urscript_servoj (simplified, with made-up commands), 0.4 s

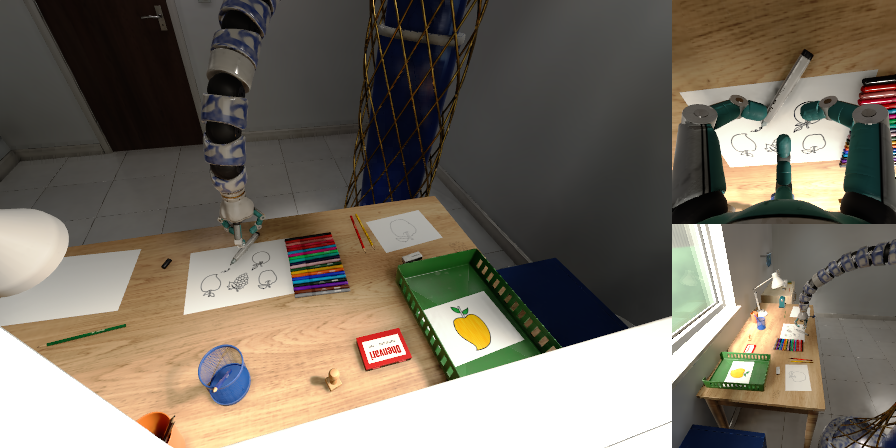R joints 23 26 -18 -8 -10 -16 -79, 800 -134 60, 0 0 -100, -14 99 0, 41, tips 0 -29 132, 25 14 133, -25 14 133. Torso joints 761. Camera 1209 386 686, -65 -35 -68, -50 86 4
servoj([0.4010, 0.4500, -0.3142, -0.1349, -0.1741, -0.2864, -1.3851])
rq_move(181)
set_thumb([0.000, -0.029, 0.132])
set_index([0.025, 0.014, 0.133])
set_middle([-0.025, 0.014, 0.133])
set_torso([0.761])

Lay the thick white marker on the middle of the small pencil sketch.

servoj([0.4083, 0.4501, -0.3189, -0.1345, -0.1758, -0.2874, -1.3822])
set_torso([0.747])
